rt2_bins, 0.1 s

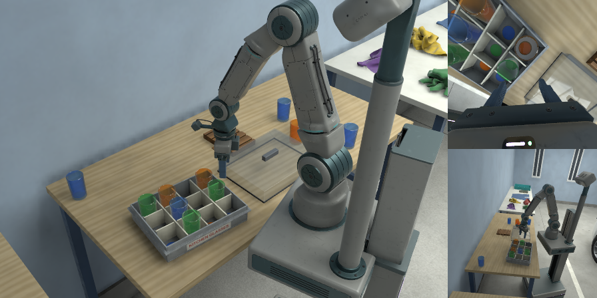R 389 -39 141, 1 0 -100, 39 -92 1, 69. Base. Camera -216 977 1076, 41 -69 -59, -86 -51 -1

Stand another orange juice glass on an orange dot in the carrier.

0 124 105 128 128 128 132 65 128 128 128
